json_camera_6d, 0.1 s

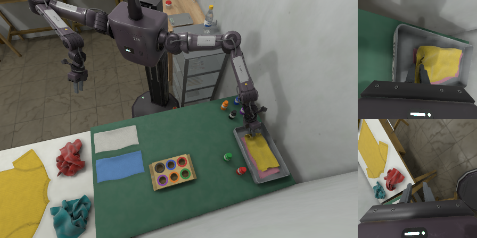R -600 -175 1052, -29 78 56, 19 -53 83, 28. L 446 88 1062, 33 73 60, 22 56 -80, 10. Base. Camera 996, 3 -46 -89
{"right": {"position": [-0.600, -0.175, 1.052], "rotation": [-0.940, -0.342, -0.005, 0.187, -0.527, 0.829], "gripper": 0.028}, "left": {"position": [0.446, 0.088, 1.062], "rotation": [0.916, -0.400, -0.021, 0.225, 0.556, -0.800], "gripper": 0.010}, "base": [0.000, 0.000, 0.000]}

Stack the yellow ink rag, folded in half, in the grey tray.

{"right": {"position": [-0.600, -0.174, 1.052], "rotation": [-0.940, -0.342, -0.005, 0.187, -0.527, 0.829], "gripper": 0.028}, "left": {"position": [0.446, 0.088, 1.062], "rotation": [0.918, -0.396, -0.020, 0.225, 0.562, -0.796], "gripper": 0.014}, "base": [0.000, 0.000, -0.001]}
